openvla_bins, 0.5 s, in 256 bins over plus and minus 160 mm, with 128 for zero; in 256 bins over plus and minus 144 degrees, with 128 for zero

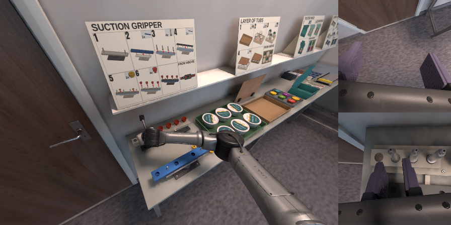R -157 135 673, -46 14 88, 77 -43 47, 26. L -471 299 70, -21 20 96, 97 12 19, 94. Base. Head -24 42. Camera 640, 0 -75 -67

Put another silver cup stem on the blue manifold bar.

112 130 152 128 128 128 71 128 128 128 128 128 128 255 128 128 128 128 128
